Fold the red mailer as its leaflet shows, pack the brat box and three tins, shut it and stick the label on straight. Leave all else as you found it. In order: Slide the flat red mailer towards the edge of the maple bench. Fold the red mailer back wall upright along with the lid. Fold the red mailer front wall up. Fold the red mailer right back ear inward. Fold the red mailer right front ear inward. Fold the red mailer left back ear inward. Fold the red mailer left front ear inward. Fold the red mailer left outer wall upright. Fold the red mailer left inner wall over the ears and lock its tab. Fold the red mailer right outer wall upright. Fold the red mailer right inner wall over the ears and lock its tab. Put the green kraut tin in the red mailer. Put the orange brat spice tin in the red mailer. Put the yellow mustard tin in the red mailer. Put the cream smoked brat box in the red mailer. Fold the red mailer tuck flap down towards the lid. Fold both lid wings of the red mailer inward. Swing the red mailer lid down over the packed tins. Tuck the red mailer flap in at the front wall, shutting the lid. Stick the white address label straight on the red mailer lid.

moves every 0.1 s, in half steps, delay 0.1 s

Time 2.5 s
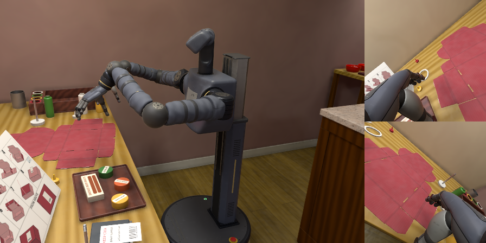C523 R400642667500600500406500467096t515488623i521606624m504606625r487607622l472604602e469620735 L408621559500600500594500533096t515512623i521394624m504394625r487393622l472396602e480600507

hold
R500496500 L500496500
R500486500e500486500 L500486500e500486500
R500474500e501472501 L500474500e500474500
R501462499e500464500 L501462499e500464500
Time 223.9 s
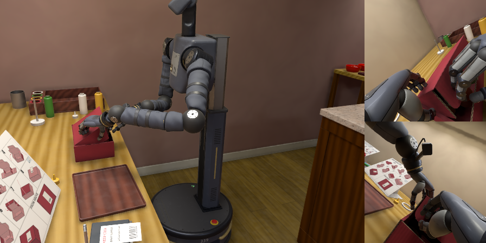C523 R423646580447569452449428453010t515535624i521559625m504560625r488557620l472562609e478650692 L405647565472592527586537465052t515487624i520419626m504420625r488419622l472417609e515612524

Rr499506502 Li501505499
Rr499507502
R499508501 L501506501499500496500
R500518503r500507502 L501508501495498491500
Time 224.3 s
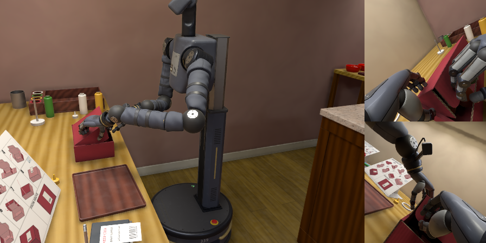C523 R423646580447569452449428454010t515535624i521559625m504560625r487559621l472562609e478650692 L404647565472592527586536465052t515487624i521418625m504420625r488419622l472417609e515612524

R503524503r500506502 L503510503491498490500
R505526503r500505502 L504512504489500488500i500506500
R505526503 L505512503489500488500
R504524502 L505514503489498488500e487492498
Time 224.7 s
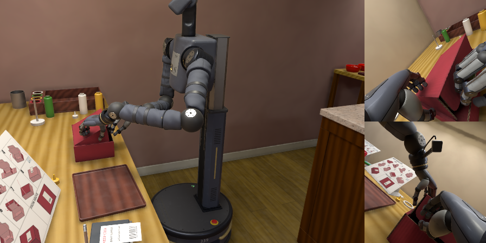C523 R425651581446569452449428454010t515535624i521559625m504560625r488561622l472562609e480650693 L405648565478595521589528464052t515487624i521419625m504420625r488419622l472417609e513611523

R514516507 L505516506488498487500
R526502512t500497500i500503500m500503500r499506501l500503500 L504516504488500484500i500507500
R527476522t500494500i500505500m500505500r499509501l500505500 L504518504488500484500
R521452530r500505500e498502525 L505514503488500487500
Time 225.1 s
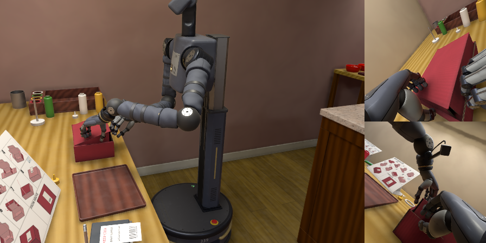C523 R428653582446569452449428454011t515534624i521560625m504560625r487564622l472563609e484650695 L406650566486598514591519463052t515487624i521419625m504420625r488419622l472417609e510610523

R510448529r500499499 L505510503491500490500
R502460520l500501500 Li500504500
R498476510r500497499 L500502500
Li500502500
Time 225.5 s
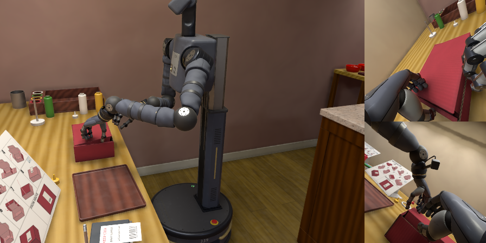C523 R431643588447569451449428453020t515529624i521564625m504565625r487566622l472567609e483651699 L407651566492599507592510463051t515487624i521422625m504420625r488419622l472417609e507610524

hold
hold
R493500504504498496500t500498500i500502500m500502500r500502500l500502500 L501508501493500493500i499501500
R483500507512494492500 L501514501488500489500
R471500510518490487500i500502500 L500516503489500488500i500501500
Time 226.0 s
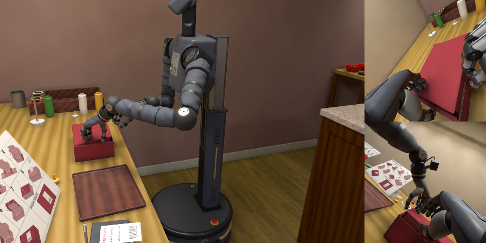C523 R430643588448571452448429452021t515528624i521565625m504565625r487566621l472568609e481651699 L408652566494600506592508462051t515487624i521421625m504420625r488419622l472417609e506610524

R465500512524486482500 L500514503492500491500i500501500
R464500513525484480500
R464500513525484480500
R464500513525484480500
